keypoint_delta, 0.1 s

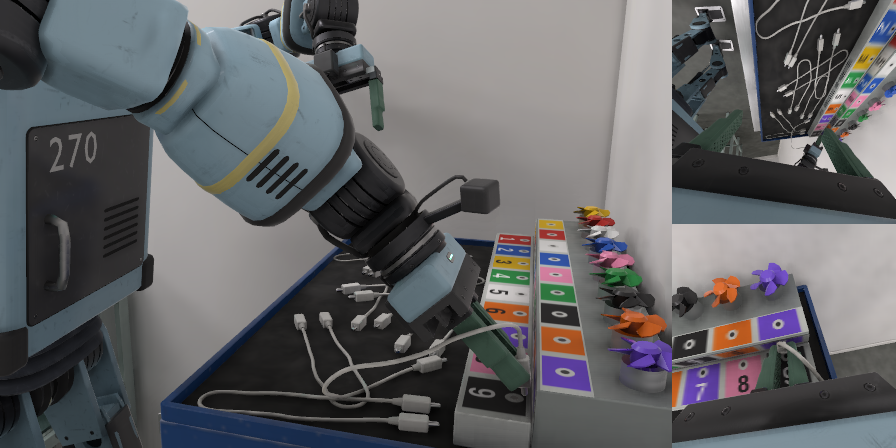R 152 249 502, 67 72 -21, -29 0 -96, 11. L 8 94 964, 7 86 -51, 89 -29 -36, 110. Base. Camera 310, 0 24 97, 100 0 0

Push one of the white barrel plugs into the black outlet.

R500509500496499490503499511 L500500500500501500500500500 B500500500
